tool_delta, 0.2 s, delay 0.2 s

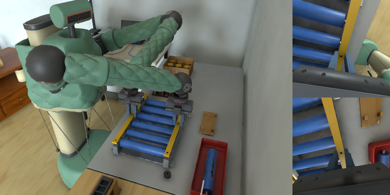R 129 677 805, 0 100 0, 94 0 -34, 20. L -84 679 881, 0 100 0, -94 0 34, 20. Base. Camera 760, -1 55 83, 100 3 0

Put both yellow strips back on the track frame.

R499500506500500500480 L500500505500500500480 B500500500
